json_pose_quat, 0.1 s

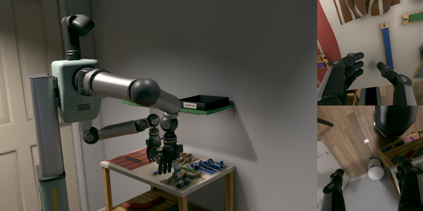R 348 -368 148, 0 0 -100, 0 100 0, 126, tips 0 -75 145, 23 74 147, 0 74 147, -23 74 147. L 470 100 55, 0 0 -100, 9 -100 0, 31, tips 0 25 145, 23 -24 146, 0 -24 146, -23 -24 147. Base. Camera -218 -1583 701, 39 90 -18, 91 -41 -6
{"right": {"position": [0.348, -0.368, 0.148], "rotation": [0.001, 0.000, -1.000, -0.001], "gripper": 0.126, "thumb": [0.000, -0.075, 0.145], "index": [0.023, 0.074, 0.147], "middle": [0.000, 0.074, 0.147], "ring": [-0.023, 0.074, 0.147]}, "left": {"position": [0.470, 0.100, 0.055], "rotation": [0.001, 0.999, 0.045, -0.002], "gripper": 0.031, "thumb": [0.000, 0.025, 0.145], "index": [0.023, -0.024, 0.146], "middle": [0.000, -0.024, 0.146], "ring": [-0.023, -0.024, 0.147]}, "base": [0.000, 0.000, 0.000]}

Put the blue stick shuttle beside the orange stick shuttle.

{"right": {"rotation": [0.000, 0.000, -1.000, 0.000]}, "left": {"position": [0.478, 0.077, 0.054], "rotation": [0.001, 0.993, 0.114, -0.002]}}
